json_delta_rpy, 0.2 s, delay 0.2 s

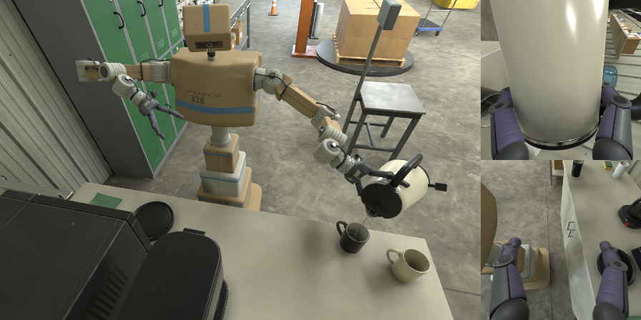R 333 -93 1187, 12 76 -64, 99 -13 3, 126, tips 0 -74 146, 0 74 147. L 496 719 1146, 27 89 -38, 7 37 93, 119, tips 0 62 148, 0 -74 145. Camera 1060 368 1780, -69 -17 -70, -21 98 -2

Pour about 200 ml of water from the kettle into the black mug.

{"left": {"position": {"x": -4.9, "y": 4.1, "z": -7.9}, "rotation": {"roll": -3.7, "pitch": -5.1, "yaw": 0.2}, "grip": 0.82}}
